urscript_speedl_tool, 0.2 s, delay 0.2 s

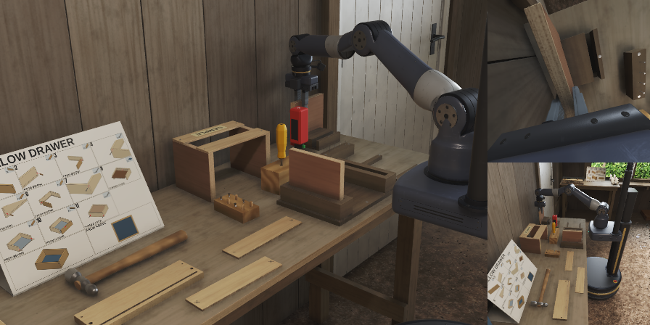R 185 583 2027, 0 100 0, 73 0 -69, 18. Base. Camera 714, -1 36 93, 100 3 0

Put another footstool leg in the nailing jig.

speedl(in_tool([-0.048, 0.106, -0.095, -0.01, 0.00, -0.43]), a=5)
rq_move(255)
set_base([0.000, 0.000, 0.00])
